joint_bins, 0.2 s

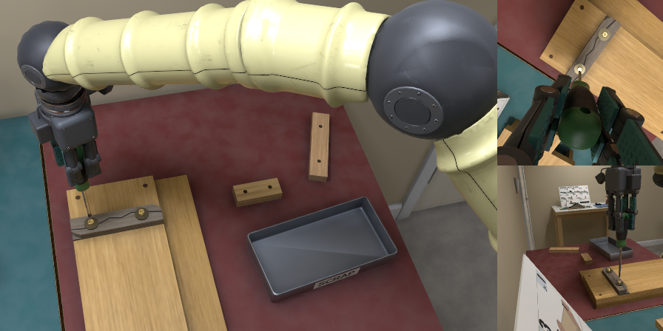R joints 135 -15 17 74 -2 -58 120, 844 95 249, 1 0 -100, -99 11 0, 31. Torso joints 663. Base. Camera 274 316 1099, 39 -41 -82, -64 -77 8

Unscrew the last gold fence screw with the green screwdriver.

128 128 128 128 128 128 128 0 128 128 128 128
